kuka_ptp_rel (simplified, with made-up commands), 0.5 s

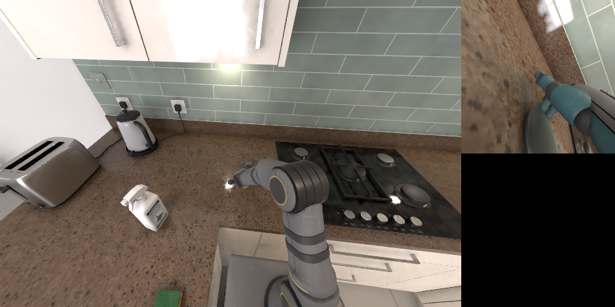R joints -19 32 6 112 -108 37 115, 554 117 -9, 27 -30 -92, 96 1 28, 0, tips 54 80 67, 19 68 88, 4 70 93. Torso joints 551. Base. Head 6 43. Camera 22 168 619, 73 8 -68, 11 -99 0

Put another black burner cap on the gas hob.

PTP_REL {A1 -0.23, A2 -5.86, A3 0.76, A4 8.25, A5 0.46, A6 0.47, A7 0.98}
SET_middle({middle_x 0.2, middle_y 0.2, middle_z 0.8})
